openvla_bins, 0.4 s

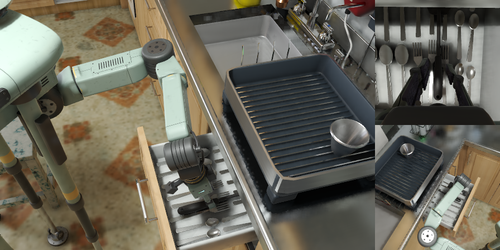R 59 203 995, 29 56 78, 28 73 -63, 39. Camera 931, 2 -66 -75

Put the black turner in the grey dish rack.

129 133 133 128 128 128 82
